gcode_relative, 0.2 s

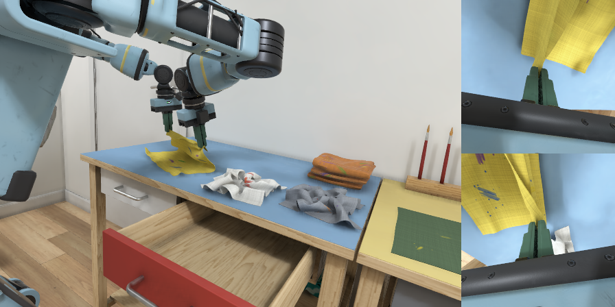R 523 -153 873, 26 -10 -96, 89 -35 28, 2. L 626 87 876, 12 -5 -99, -92 36 -13, 3. Base. Camera -199 -667 1058, 85 47 -23, 50 -86 9

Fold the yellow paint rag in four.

T1 G91 G1 X-13.8 Y5.6 Z-11.7 A-0.3 B-0.8 C-0.2 S0.0
T2 G91 G1 X-13.4 Y5.7 Z-11.5 A1.0 B1.8 C0.0 S5.3
